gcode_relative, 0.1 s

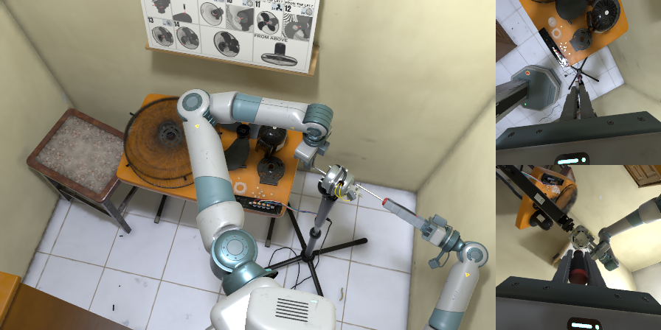R 561 181 994, -38 92 0, -53 -22 82, 29. L 440 419 987, 0 0 -100, 92 38 0, 7. Base. Camera -14 -29 2259, 21 39 -90, 85 -52 -3

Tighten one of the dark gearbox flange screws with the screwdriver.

T1 G91 G1 X-0.1 Y0.5 Z-0.1 A3.9 B-10.3 C-0.5 S19.1
T2 G91 G1 X0.0 Y0.0 Z0.0 A0.0 B0.0 C0.0 S0.1
